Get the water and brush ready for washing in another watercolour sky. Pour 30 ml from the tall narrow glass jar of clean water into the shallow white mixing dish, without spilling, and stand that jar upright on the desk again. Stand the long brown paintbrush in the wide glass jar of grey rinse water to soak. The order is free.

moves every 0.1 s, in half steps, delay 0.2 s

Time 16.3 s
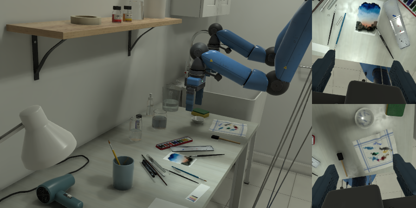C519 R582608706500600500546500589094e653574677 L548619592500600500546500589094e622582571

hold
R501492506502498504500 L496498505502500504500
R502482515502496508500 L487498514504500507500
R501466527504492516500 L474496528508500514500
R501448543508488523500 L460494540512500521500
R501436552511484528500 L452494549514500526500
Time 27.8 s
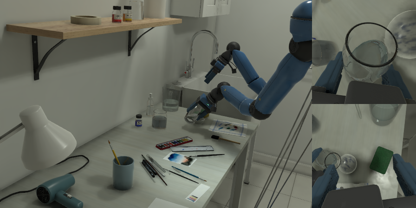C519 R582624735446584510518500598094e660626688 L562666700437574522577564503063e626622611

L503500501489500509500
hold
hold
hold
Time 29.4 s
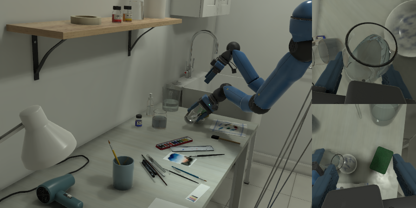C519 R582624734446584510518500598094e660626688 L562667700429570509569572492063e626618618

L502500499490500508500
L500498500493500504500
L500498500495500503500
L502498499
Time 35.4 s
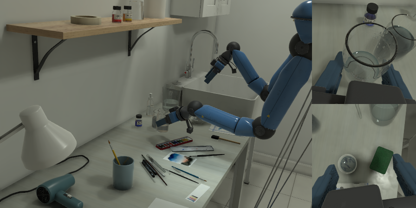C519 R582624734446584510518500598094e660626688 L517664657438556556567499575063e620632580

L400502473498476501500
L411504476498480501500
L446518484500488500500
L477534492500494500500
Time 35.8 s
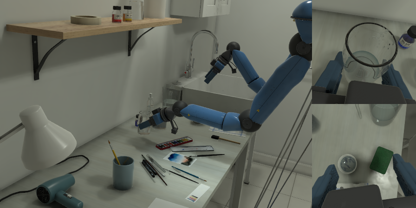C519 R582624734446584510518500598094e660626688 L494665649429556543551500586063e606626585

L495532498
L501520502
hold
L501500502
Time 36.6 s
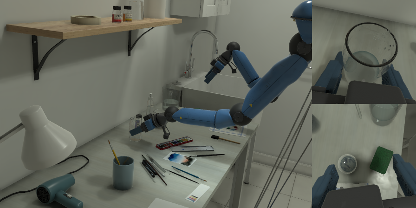C519 R582624734446584510518500598094e660626688 L486672646426556538546500589063e598622588

hold
hold
hold
hold
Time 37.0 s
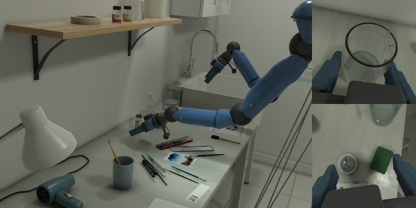C519 R582624734446584510518500598094e660626688 L486672646426556538546500589080e598622588

L502498499
L509494495
L519488489
L535480481
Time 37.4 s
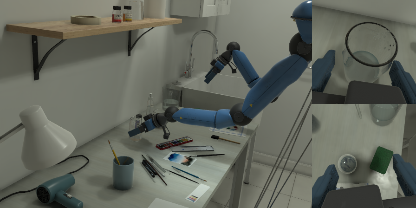C519 R582624734446584510518500598094e660626688 L486672646426556538546500589094e598622588

L547472474
L554470473
L550470475
L537478480
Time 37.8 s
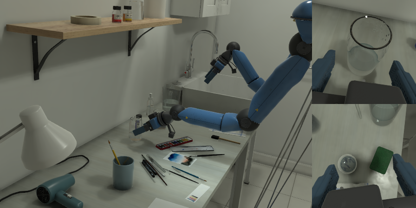C519 R582624734446584509518500598094e660626688 L493668643427556538546500589094e607627583

L525486486
L512494493
R500500500 L504498498
hold
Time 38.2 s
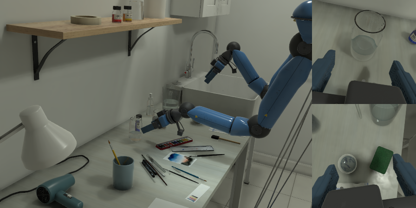C519 R582624734446584509518500598094e660626688 L502663638426556538546500589094e616631579

hold
L504500486496502497460
L505502468492506493460
L509506445487512489460
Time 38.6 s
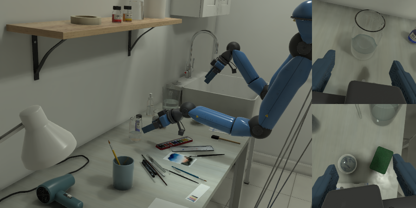C519 R582624734446584510518500598094e660626688 L502663638426556538546500589094e616631578

L512508427482516485500
L515510416479518479460
L517510411479518478460
L517508411478518480461
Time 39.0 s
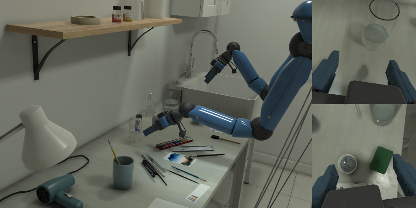C519 R582624734446584509518500598094e660626688 L504664627435565538553504584074e617632575

L516508409478518480500
L517508406477518479500
L517508406477520479500
L517508406477520479500
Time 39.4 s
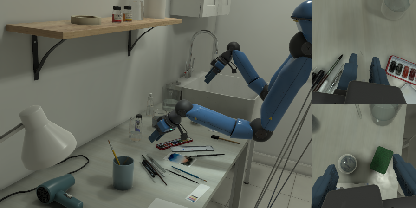C519 R582624734446584509518500598094e660626688 L508666607451580534566508575021e615632571

L517508406474518478500
L516506404474518478500
L516506404477518479500
L516506404477518479500
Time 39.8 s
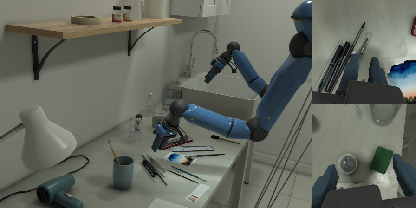C519 R582624734446584509518500598094e660626688 L513668586470592525577508563021e609630567

L517506406477520479500
L518504408478518480500
L514502414479516482500
L510502435483512486500
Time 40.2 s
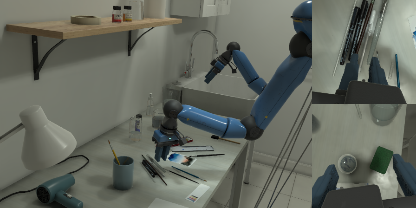C519 R582624734446584509518500598094e660626688 L517669566488598513587504549021e602627563

L506502458488508491500
L505500479493504495500
hold
hold
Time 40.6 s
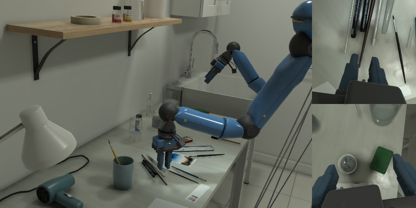C519 R582624734446584510518500598094e660626688 L519670551499600501592500540021e598625560

hold
hold
L499516498
L499534498
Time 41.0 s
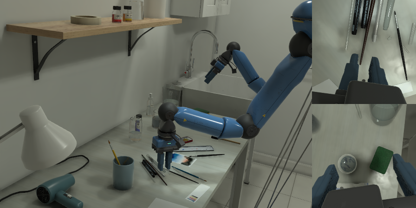C519 R582624734446584510518500598094e660626688 L519670550500600500592500540021e598624560

L500546500
L500546500
L500538500
L500528500
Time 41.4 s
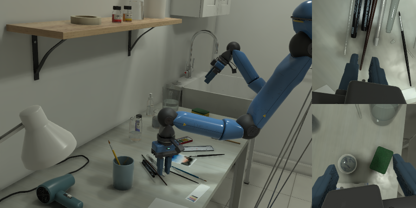C519 R582624734446584510518500598094e660626688 L519676550500600500592500540021e598625560

L500514500
hold
hold
L500500500500500500491
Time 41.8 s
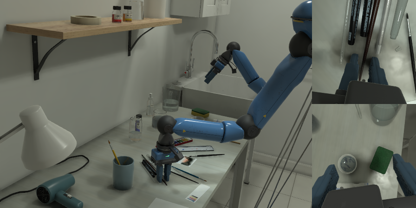C519 R582624734446584510518500598094e660626688 L519683550500600500592500540021e599625560

hold
hold
hold
L500498500500500500495
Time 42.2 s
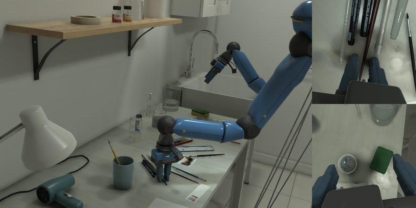C519 R582624734446584510518500598094e660626688 L519683550500600500592500540021e599625560

hold
L500500500500500500497
hold
hold
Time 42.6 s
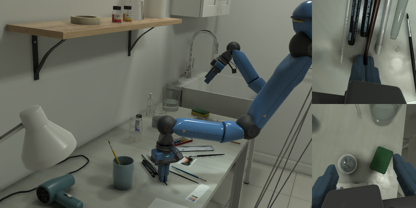C519 R582624734446584510518500598094e660626688 L519683550500600500592500540005e598625560

hold
L500494500
L500482500
L500472500
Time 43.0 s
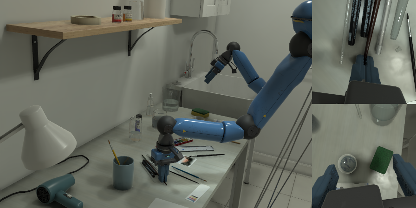C519 R582624734446584510518500598094e660626688 L519683550500600500592500540004e598625560

L502464499
L500460500
L500462500
L500472500
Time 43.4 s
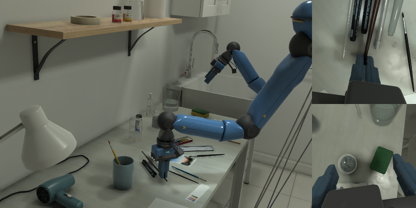C519 R582624734446584510518500598094e660626688 L519677550500600500592500540004e598625560

hold
hold
hold
L499490510497504504500
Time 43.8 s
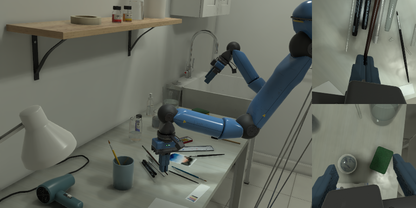C519 R582624734446584510518500598094e660626688 L519671550500600500592500540004e598624560

L495480523494510506500
L493470541491516509500
L489460554489520513500
L487452564485524515500
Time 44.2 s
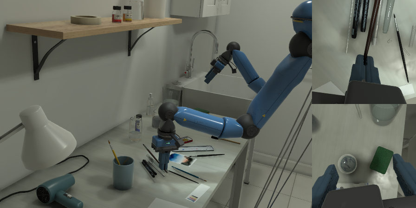C519 R582624734446584510518500598094e660626688 L518669552498600498593503536004e598625561

L486448570485526515500
L485446572485528518500
L483444573485528518500
L483444573485528518500
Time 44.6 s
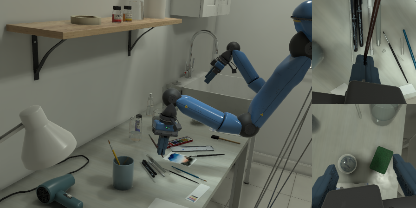C519 R582624734446584510518500598094e660626688 L515659566486598489597516518004e600626568

L483444573485528518500
L483446573485528518500
L483448573485528518500
L484448575485528518500
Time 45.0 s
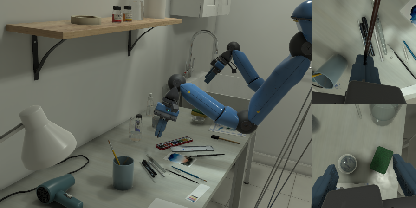C519 R582624734446584510518500598094e660626688 L512647582469593482595530494004e600625576

L484450575485526518500
L484452575485526518500
L484454575485528518500
L484458575486528517500
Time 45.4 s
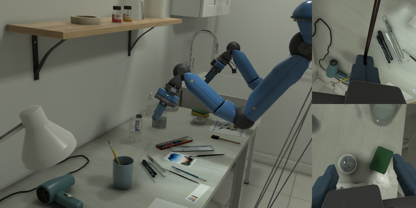C519 R582624734446584510518500598094e660626688 L508635599453586479587540471004e599623584

L485460577486528517500
L485458577485528518500
L485460577485528518500
L483464578486528519500
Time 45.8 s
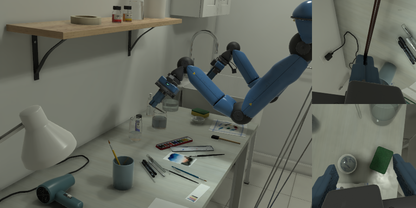C519 R582624734446584510518500598094e660626688 L504626616439576481573545448004e599621591

L486466578486528519500
L488466577485528518500
L486466578485528518500
L486470578485528518500
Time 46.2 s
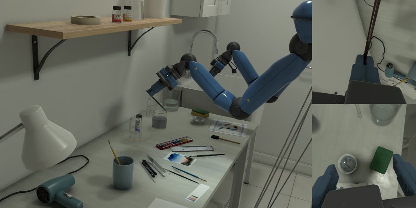C519 R582624734446584510518500598094e660626688 L500618633425565486553546429004e599619598

L486470578485528518500
L487470580485528518500
L489468579485528518500
L488470577485528518500
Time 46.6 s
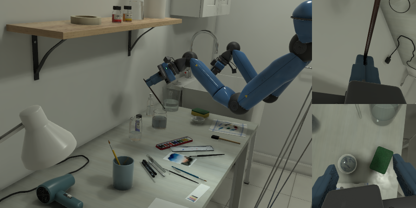C519 R582624734446584510518500598094e660626688 L497611651416553496530542414004e599615605

L489478575486526517500
L493516554492520511500
L499552530496512505500
L503570514500506500500
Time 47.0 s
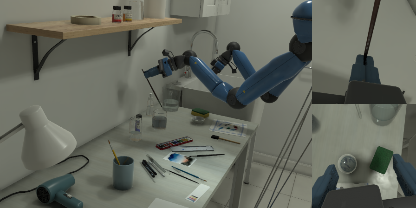C519 R582624734446584510518500598094e660626688 L494605668410542508507533406004e598611610

L507570508
L512570505503500496500
L513562507503500496500
L510550506503500496500
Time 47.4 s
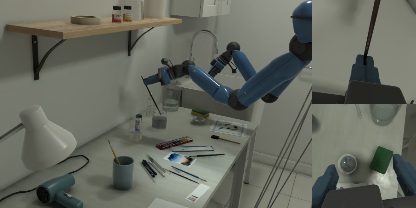C519 R582624734446584510518500598094e660626688 L494618673410541513501532405004e600613609

L509542504503500496500
L508532502
L506524503
L504514503
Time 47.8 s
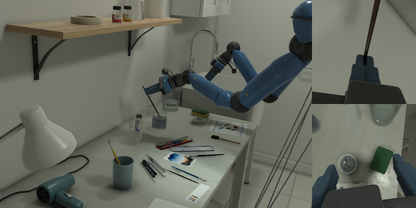C519 R582624735446584510518500598094e660626688 L497630675411543514502534406004e602615608

hold
hold
hold
hold
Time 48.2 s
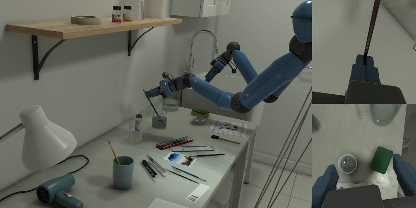C519 R582624734446584510518500598094e660626688 L497634675411543514502534406004e603616608

hold
L500496500
hold
hold
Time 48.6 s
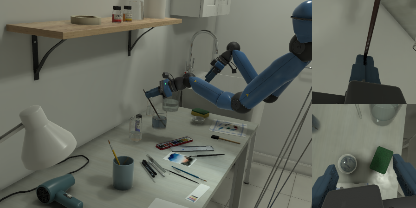C519 R582624734446584510518500598094e660626688 L497634675411543514502534406004e603616608

hold
L502500499500500500540
L501500497500500500540
L500500500500500500540
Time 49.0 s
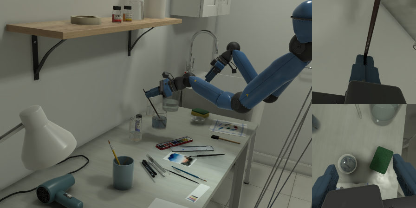C519 R582624734446584510518500598094e660626688 L497633675411543514502534406004e603615608

L500498500500500500540
L500498500500500500540
L500500500500500500527
hold
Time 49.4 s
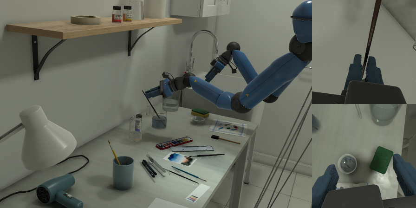C519 R582624734446584510518500598094e660626688 L497633675411543514502534406018e603615608

hold
L510494497
L525486495
L545478491500500500540
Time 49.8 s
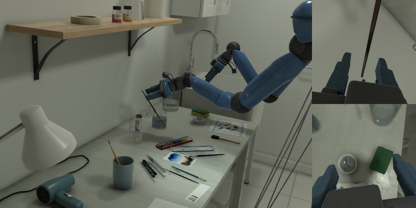C519 R582624734446584510518500598094e660626688 L497634675411543514502534406044e603615608

L566472487500500500540
L579470477500500500535
L584474465
L572480465
